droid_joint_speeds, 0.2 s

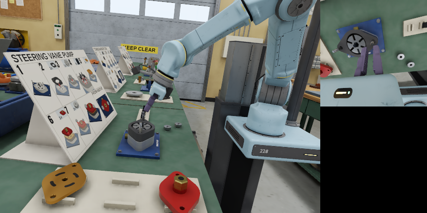R joints 26 43 -61 114 54 37 138, 230 -497 114, 0 -40 -92, -100 1 0, 13. Torso joints 527. Camera 906 -478 312, -96 3 -28, 0 100 9

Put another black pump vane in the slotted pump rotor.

[0.80, -0.25, 0.44, 0.22, 0.38, -0.32, -0.86, 0.82, 0.002]
